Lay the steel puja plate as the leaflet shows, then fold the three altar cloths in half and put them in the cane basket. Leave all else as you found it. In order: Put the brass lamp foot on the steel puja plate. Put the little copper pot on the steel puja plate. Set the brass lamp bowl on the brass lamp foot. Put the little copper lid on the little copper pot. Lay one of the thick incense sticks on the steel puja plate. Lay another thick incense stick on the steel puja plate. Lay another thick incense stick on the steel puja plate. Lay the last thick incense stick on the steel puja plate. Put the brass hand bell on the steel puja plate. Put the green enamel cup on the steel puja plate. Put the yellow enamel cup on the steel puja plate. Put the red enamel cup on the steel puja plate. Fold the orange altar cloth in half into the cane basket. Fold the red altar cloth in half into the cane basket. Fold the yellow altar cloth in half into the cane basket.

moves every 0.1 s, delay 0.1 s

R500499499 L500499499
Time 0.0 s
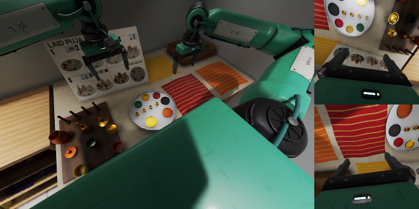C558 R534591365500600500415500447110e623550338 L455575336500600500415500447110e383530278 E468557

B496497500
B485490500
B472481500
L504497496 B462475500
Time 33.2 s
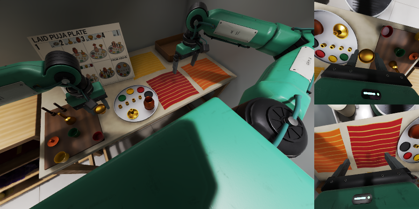C557 R534591365500600500415500447110e623550338 L442601309500600500415500447049e364545263 E468557

L540498507
L538499507
L535499507
L528502506
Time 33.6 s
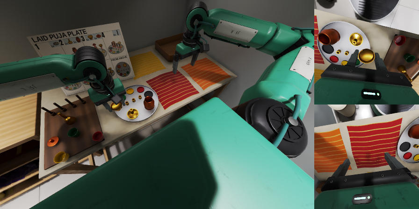C558 R534591365500600500415500447110e623550338 L461600313500600500415500447049e376544276 E468557

L520505504
L512509502
L507510501
L503506500
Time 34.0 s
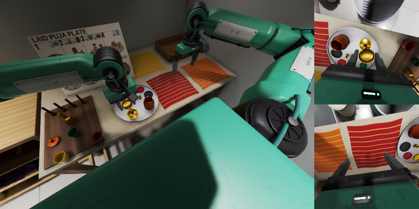C558 R534591365500600500415500447110e623550338 L468604314500600500415500448049e381546281 E468557

hold
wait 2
L500499499
L500500499
L500502499
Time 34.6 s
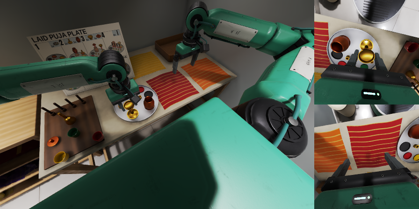C558 R534591365500600500415500447110e623550338 L468605315500600500415500447049e382547281 E468557

L500503499
L500504499
L500503499
hold
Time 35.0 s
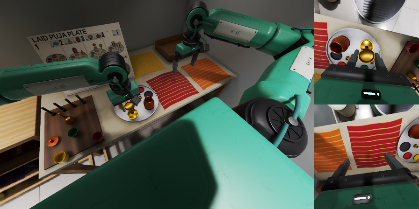C558 R534591365500600500415500447110e623550338 L468607315500600500415500447049e382548281 E468557

L500499499
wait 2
L500501499
L500503499
L500505499
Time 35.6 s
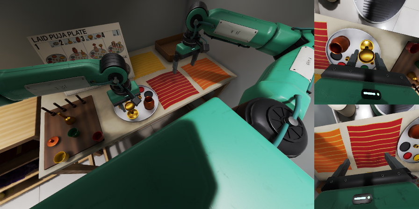C558 R534591365500600500415500447110e623550338 L468608315500600500415500447049e382548281 E468557

L500505499
L500504499
L500504499
hold
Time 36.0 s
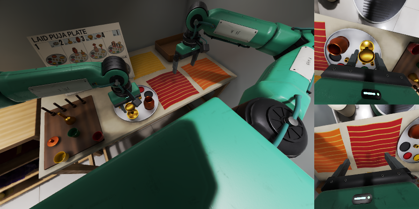C558 R534591365500600500415500447110e623550338 L468609315500600500415500447049e382549281 E468557

hold
hold
L499501499500500500490
hold
hold
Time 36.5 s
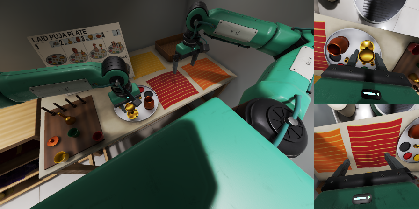C557 R534591365500600500415500447110e623550338 L468609315500600500415500447049e382550281 E468557

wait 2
L500503499
L500505499
L499507498
L499509498
L499510498
L499510498
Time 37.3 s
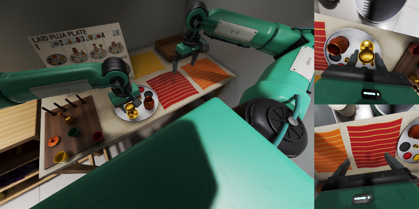C557 R534591365500600500415500447110e623550338 L468610315500600501415501447049e382550282 E468557

hold
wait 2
L499504498
L499502498
L499500498
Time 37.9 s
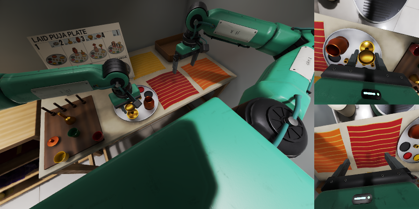C557 R534591365500600500415500447110e623550338 L468611315500600501415501447049e382550281 E468557

L499499498
L500497499
L500495499
hold
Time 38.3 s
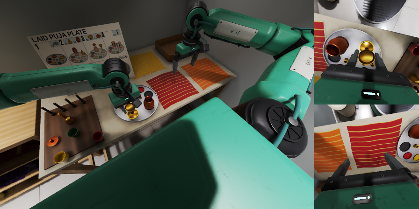C558 R534591365500600500415500447110e623550338 L468610315500600500415500447049e382550281 E468557

hold
hold
L500500499
L500501499
L500502499
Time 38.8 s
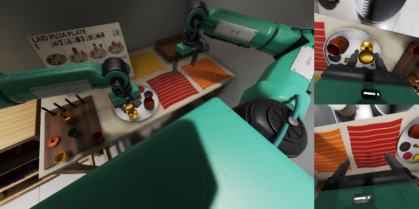C558 R534591365500600500415500447110e623550338 L468610315500600500415500447049e382550281 E468557

L499502499
hold
L500500498
hold
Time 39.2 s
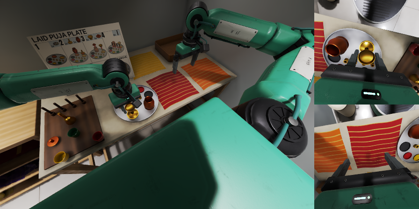C558 R534591365500600500415500447110e623550338 L468611315500600501415500447049e382550281 E468557

hold
L500500499500500500519
hold
hold
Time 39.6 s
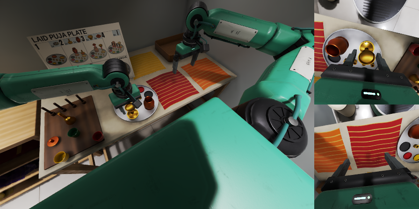C558 R534591365500600500415500447110e623550338 L468611315500600500415500447068e382551281 E468557

hold
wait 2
L499490499
L499481499
L499475498
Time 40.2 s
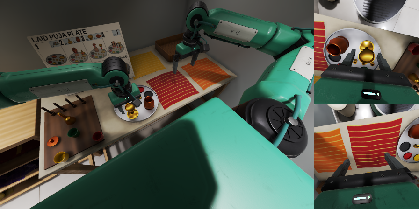C558 R534591365500600500415500447110e623550338 L468606315500600500415500447068e382548281 E468557

L495475496500500500490
L480479491e485486485
L465484485500500500487
L458491481
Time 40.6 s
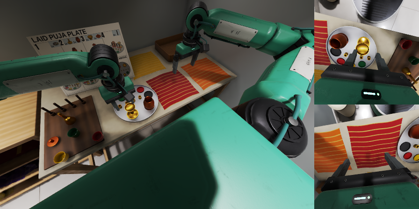C558 R534591365500600500415500447110e623550338 L457598310500600501415500447054e375543274 E468557

L457496481
L458499481
L459501481499500500496
L459502480
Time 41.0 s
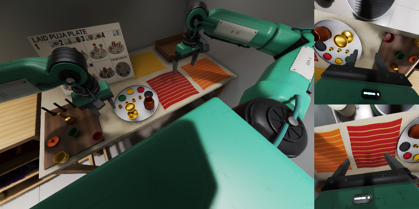C557 R534591365500600500415500447110e623550338 L441598304500600500415500447050e361545258 E468557

L458502479
L458503479e477503454
L459504480500500501495e480502454
L459505480
